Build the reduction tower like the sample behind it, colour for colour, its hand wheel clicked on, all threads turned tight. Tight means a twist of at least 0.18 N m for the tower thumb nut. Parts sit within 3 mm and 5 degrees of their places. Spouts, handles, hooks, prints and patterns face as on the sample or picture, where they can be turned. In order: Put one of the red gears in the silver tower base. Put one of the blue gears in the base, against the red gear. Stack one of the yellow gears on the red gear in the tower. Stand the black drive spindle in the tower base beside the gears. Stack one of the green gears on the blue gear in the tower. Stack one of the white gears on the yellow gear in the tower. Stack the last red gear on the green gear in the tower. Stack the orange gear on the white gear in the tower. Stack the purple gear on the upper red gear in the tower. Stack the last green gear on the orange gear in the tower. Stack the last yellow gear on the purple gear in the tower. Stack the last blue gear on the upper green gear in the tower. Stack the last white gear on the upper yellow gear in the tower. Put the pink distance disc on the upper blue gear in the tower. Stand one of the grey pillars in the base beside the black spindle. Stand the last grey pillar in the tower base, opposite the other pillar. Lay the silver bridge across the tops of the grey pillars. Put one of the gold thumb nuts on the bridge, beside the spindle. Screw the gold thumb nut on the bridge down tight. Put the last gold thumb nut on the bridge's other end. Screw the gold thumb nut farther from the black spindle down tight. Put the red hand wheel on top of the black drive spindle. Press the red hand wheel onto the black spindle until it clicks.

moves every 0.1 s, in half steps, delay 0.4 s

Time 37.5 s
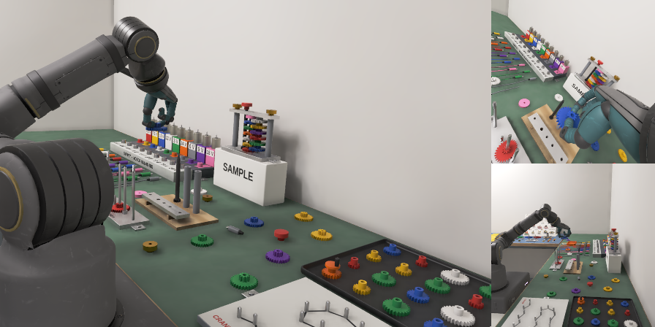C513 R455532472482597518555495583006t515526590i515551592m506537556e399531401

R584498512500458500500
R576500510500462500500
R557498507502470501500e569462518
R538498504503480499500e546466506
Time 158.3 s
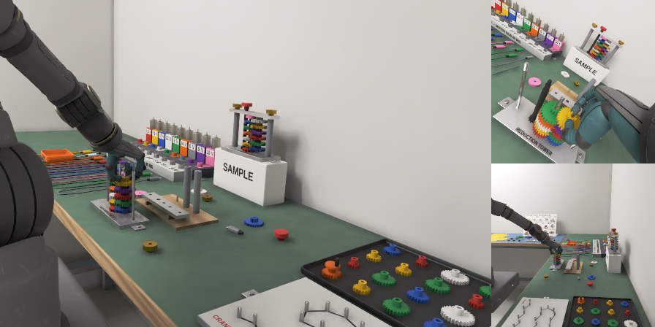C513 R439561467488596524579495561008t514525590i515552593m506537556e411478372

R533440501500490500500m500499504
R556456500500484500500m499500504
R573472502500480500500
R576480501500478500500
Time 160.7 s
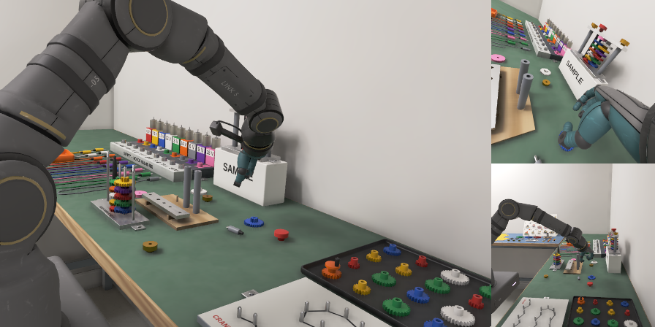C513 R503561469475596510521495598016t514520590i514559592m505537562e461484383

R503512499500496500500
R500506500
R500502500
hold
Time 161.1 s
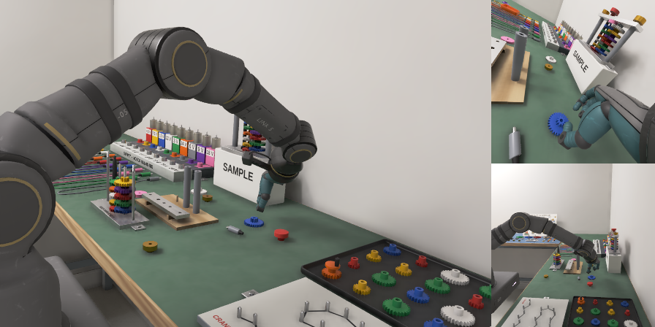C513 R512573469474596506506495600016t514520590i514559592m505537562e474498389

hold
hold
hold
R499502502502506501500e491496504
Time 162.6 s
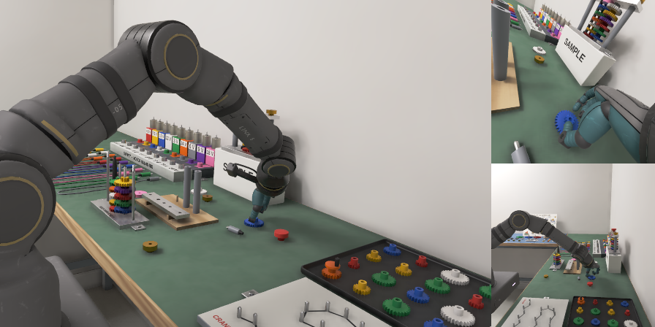C513 R509580471476596513528494596013t514522590i514557592m505537562e471497390

Rt499499500i500498499
Rt500501499i501496498m500500498
Rt500501499i501495498m500500497
Rt500503499i501495498
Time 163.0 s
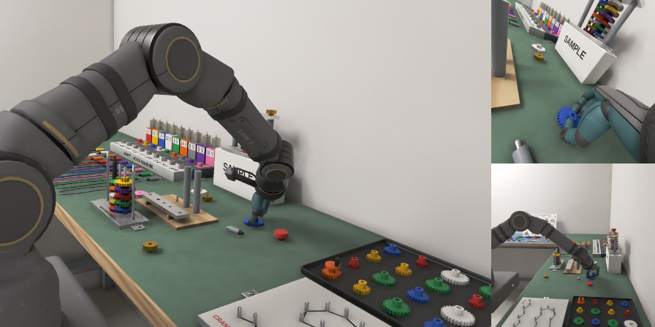C513 R509581471476596513529494596007t515525590i515552592m505537562e471497390

Ri501495498m500500497
R501500498
R501492498m500500497
R501480498
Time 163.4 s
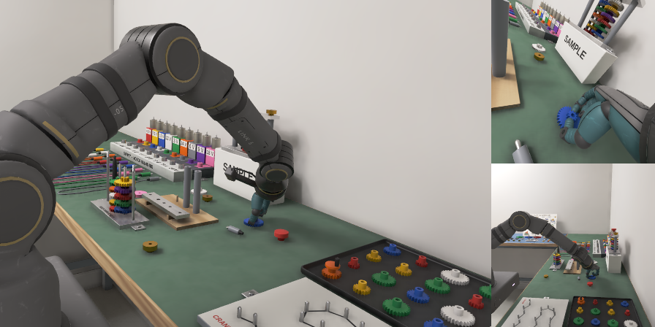C513 R509581471476596513529495596006t515525589i515551591m505537561e471497390

R502456496500498500500i500496499m500500497
R505440491t500501500i500497499
R512434472500500500500m500500499
R520440449500502500500m500500501
R532446420500506500500m500500502
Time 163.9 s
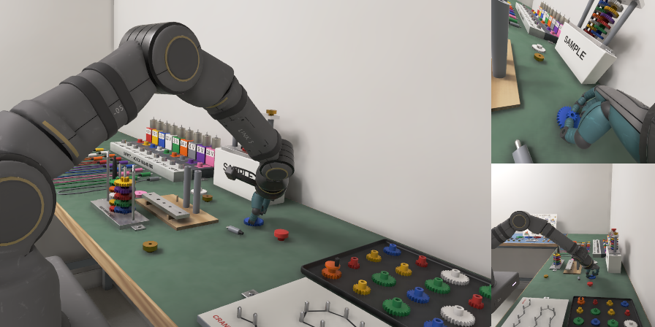C513 R509580471476596513529495596006t515526590i515551591m505537557e471497390

R541450395500506500500
R547448378500508500500
R552448369500508500500
R553446363499508502500t500502499
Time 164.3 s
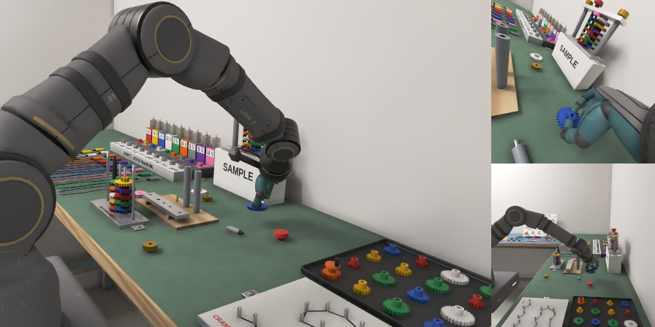C513 R511570467476596513529494596006t515525590i515551592m505537555e468491386

R554446361499508502500t500503499
R554446361499508502500i501496498m500500499
R555448364500510500500t500504498m500501498e490482459
R552450369500510500500m500500498
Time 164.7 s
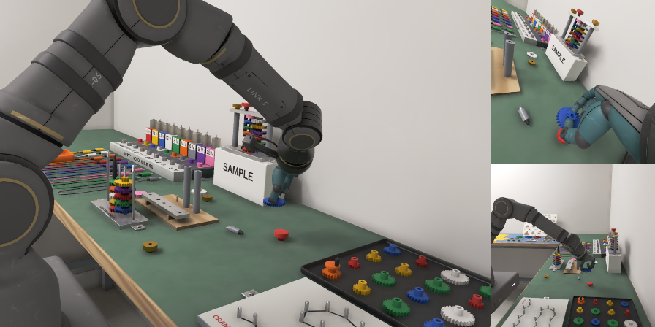C513 R519560446477596514533494594006t515525590i515551592m505537556e467482374

R548452381498508499500t500505498i500495498m500500498
R542460398497506501500m500500498
R533468418499504502500t501504499i501496499
R522478444499504502500t500502499i500497499m500500501
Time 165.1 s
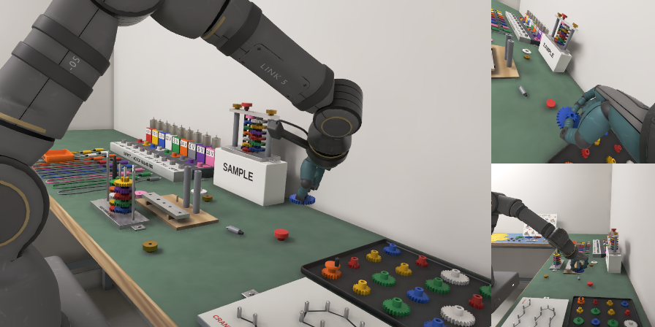C513 R529551422477596516539494592006t515525590i515551592m505537556e465477364

R514486464m500500502
R507494481m500500503
R504498493
hold
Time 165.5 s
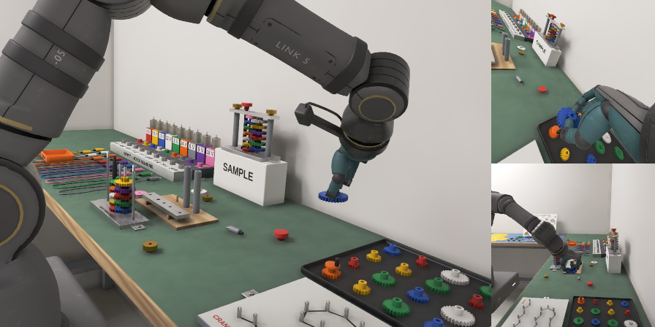C513 R536543402478596516543494590006t515526590i515551592m505537553e465476360

hold
hold
hold
hold
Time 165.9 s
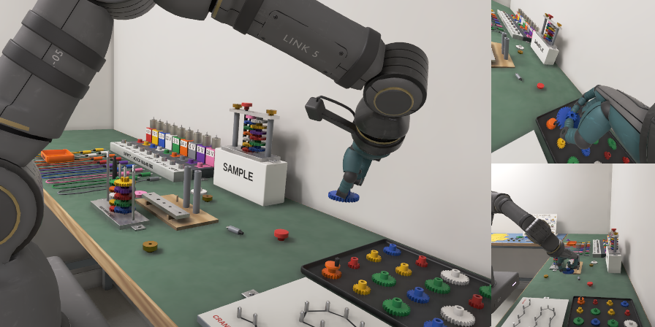C513 R538541398478596516544495590006t515526590i515551592m505537556e465476358

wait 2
B500502500
B498507500
B496515500
B495524500
B493532500
B491539500
B490545500
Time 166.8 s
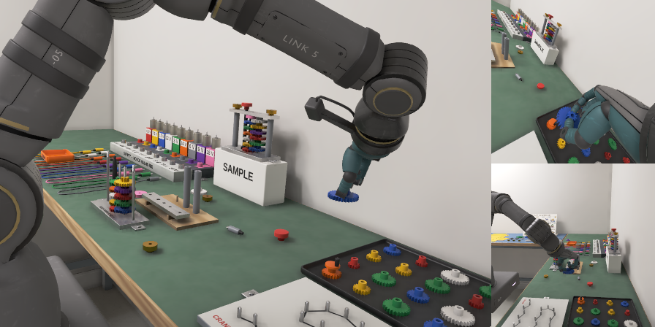C513 R538542398478596516544495590006t515526590i515551592m505537556e464476359

B489551501
B487556501
B486560500
B485564500
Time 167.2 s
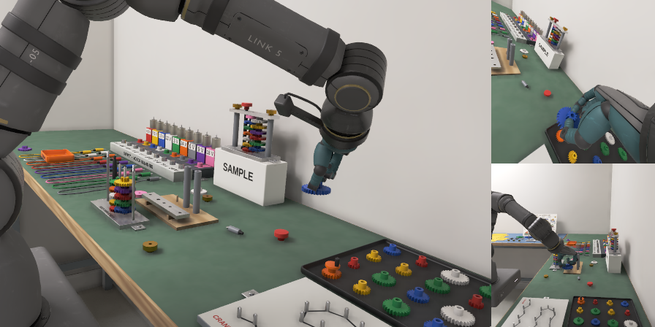C513 R527542407478596516544495590006t515526590i515551592m505537556e454476368

B485567500
R499500502 B484569500
B484570500
B484570501
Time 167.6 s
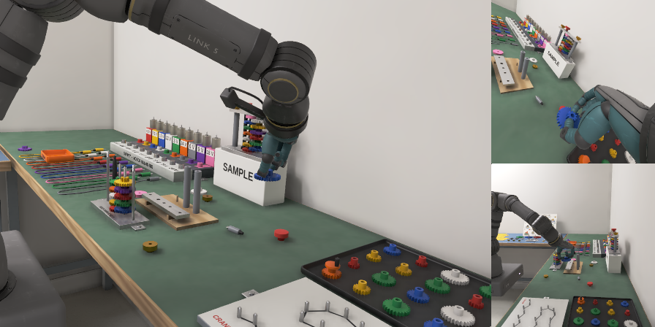C513 R508541422478596516544495590006t515526590i515551592m505537556e435476383

B485568501
B485566500
B486563500
B487559500
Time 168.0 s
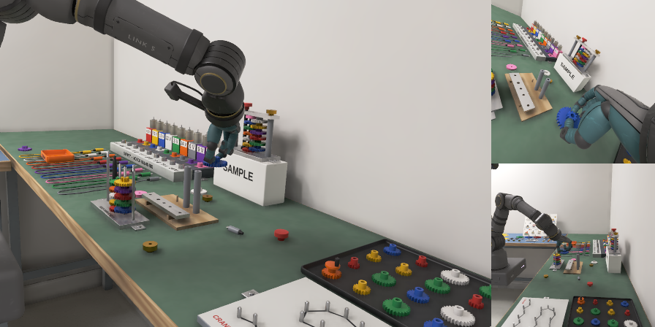C513 R485542442478596516544495590006t515526590i515551592m505537556e412476403

B488554500
B489549500
B490543501
B492535501
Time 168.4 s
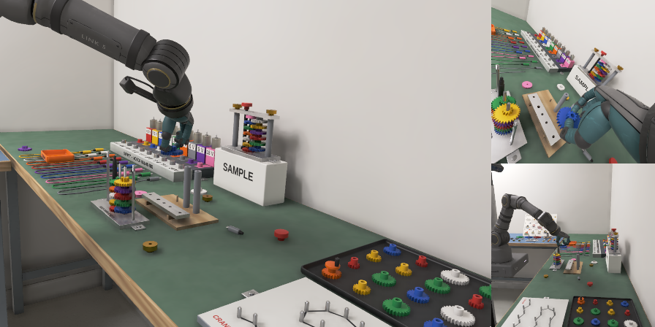C513 R462541461478596516543495590006t515526590i515551592m505537556e389476422

B493528500
B495520500
B497513500
hold
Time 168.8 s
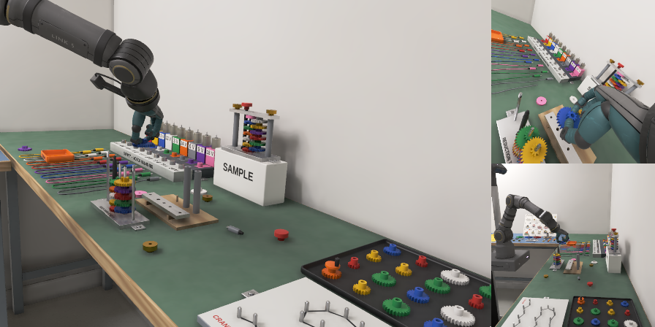C513 R445541476478596516543495590006t515526590i515551592m505537556e372476436

hold
hold
hold
hold
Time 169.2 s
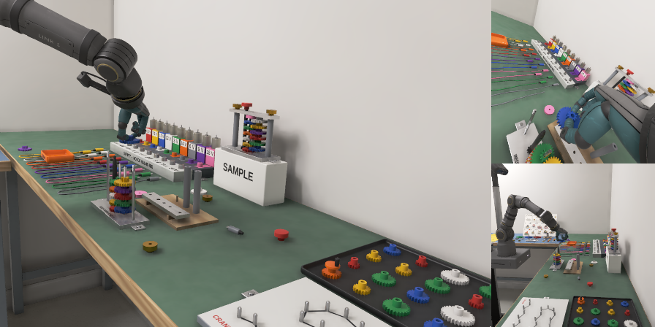C513 R437541482478596516543495590006t515526590i515551592m505537556e365476442

R498504495
R493510487500502500500
R487520477500506500500
R482526470500508500500
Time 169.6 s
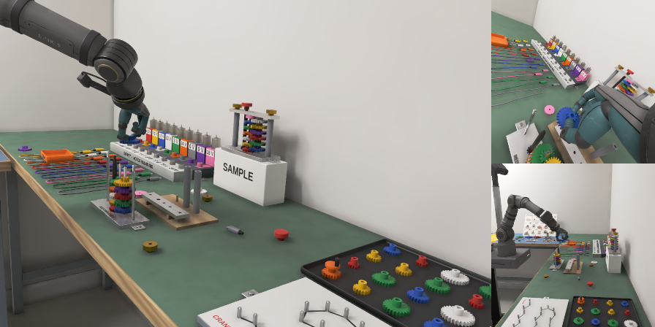C513 R437542482478596516543495590006t515526590i515551592m505537556e365476442

R482526470500508500500
R486520475
R492512485500504500500
R496508491
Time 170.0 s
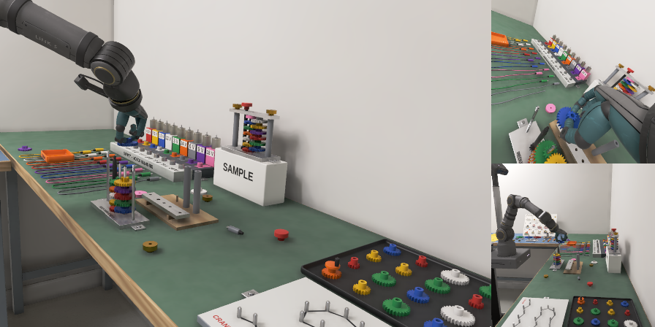C513 R436543480478596517544495589006t515526590i515551592m505537556e364475441

hold
R499502497
hold
hold
